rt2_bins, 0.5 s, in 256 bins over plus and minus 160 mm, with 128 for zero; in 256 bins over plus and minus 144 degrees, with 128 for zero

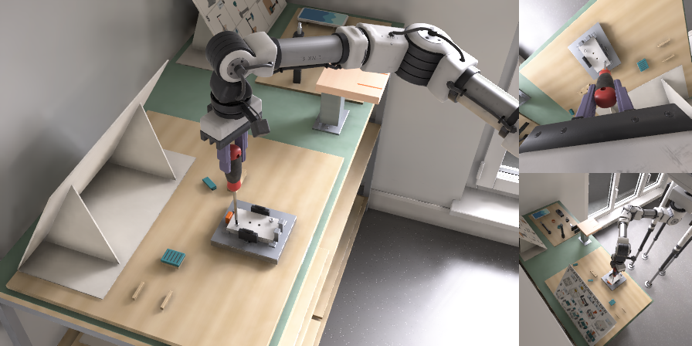R 835 53 1070, 1 1 -100, 35 94 1, 31. Base. Camera 500 813 1841, 25 -67 -70, -94 -34 0

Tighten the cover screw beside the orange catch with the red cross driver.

0 126 125 128 128 128 76 205 128 128 128
